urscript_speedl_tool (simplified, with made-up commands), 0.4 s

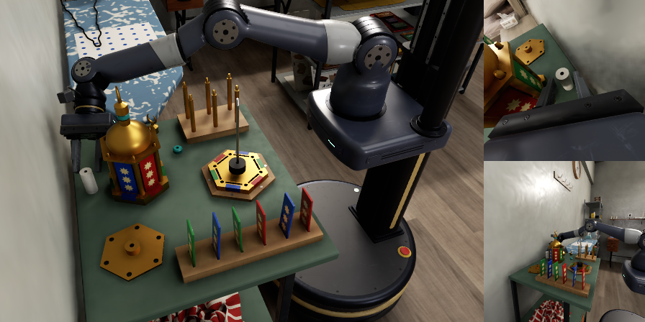R -342 626 646, 5 54 -84, -100 0 -6, 37. Base. Camera 683, 0 68 73, 100 0 0

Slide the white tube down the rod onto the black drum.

speedl(in_tool([0.001, -0.003, 0.025, 0.00, 0.00, 0.00]), a=5)
rq_move(170)
set_base([0.000, 0.000, 0.000])
